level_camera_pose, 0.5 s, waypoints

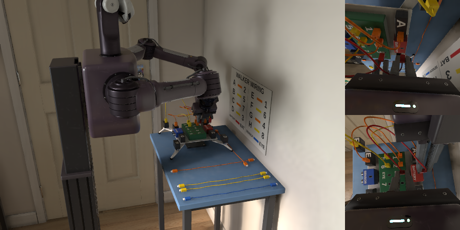R 129 661 1522, -13 84 53, 97 0 23, 12. L 177 663 1555, 12 84 -53, 98 0 22, 12. Base. Camera 789, -1 38 92, 100 2 0
R532665631487584553597500523012 L544666639512584447598500522012 B500500500

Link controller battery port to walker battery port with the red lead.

R532667631488584553597500523000 L544667639513584447597500523000
